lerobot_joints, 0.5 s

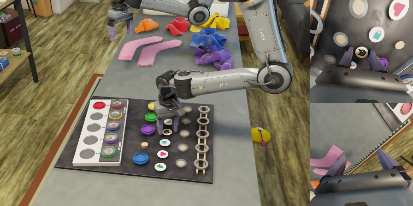R joints 15 4 -16 99 19 -114 32, 490 -188 237, 0 0 -100, 57 82 0, 94. L joints -30 10 -8 109 -21 -77 -32, 232 209 33, 0 0 -100, 90 43 0, 49. Torso joints 712. Base. Camera 120 1257 859, 13 -82 -56, -99 -15 -1
{"right_j1.pos": 15.0, "right_j2.pos": 3.9, "right_j3.pos": -15.6, "right_j4.pos": 99.1, "right_j5.pos": 19.2, "right_j6.pos": -113.9, "right_j7.pos": 31.6, "right_grip.pos": 100, "left_j1.pos": -29.5, "left_j2.pos": 10.1, "left_j3.pos": -8.3, "left_j4.pos": 108.8, "left_j5.pos": -21.5, "left_j6.pos": -77.1, "left_j7.pos": -31.5, "left_grip.pos": 52, "t1.pos": 711.8, "forward.pos": 0.0, "left.pos": 0.0, "turn_left.pos": 0.0}

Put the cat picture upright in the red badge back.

{"right_j1.pos": 15.0, "right_j2.pos": 3.9, "right_j3.pos": -15.6, "right_j4.pos": 99.1, "right_j5.pos": 19.2, "right_j6.pos": -113.9, "right_j7.pos": 31.5, "right_grip.pos": 100, "left_j1.pos": -29.1, "left_j2.pos": 10.6, "left_j3.pos": -8.8, "left_j4.pos": 107.9, "left_j5.pos": -21.3, "left_j6.pos": -76.4, "left_j7.pos": -31.5, "left_grip.pos": 40, "t1.pos": 711.8, "forward.pos": 0.0, "left.pos": 0.1, "turn_left.pos": 0.0}
